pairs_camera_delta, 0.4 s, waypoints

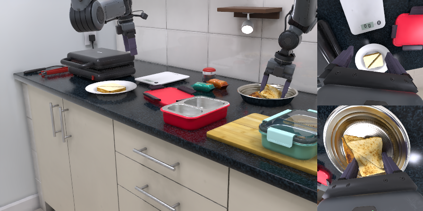R 428 -47 1383, -17 89 42, 88 33 -34, 68. L -120 -239 1595, 15 92 35, 29 30 -91, 94. Base. Camera 1284, -3 -95 -31

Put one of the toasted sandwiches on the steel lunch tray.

R: position x=-15 y=-39 z=-21 rotation rx=+0.2 ry=-0.2 rz=+0.0 grip=-1 | L: position x=+1 y=+0 z=+0 | base forward=-1 left=+0 turn_left=+0.0
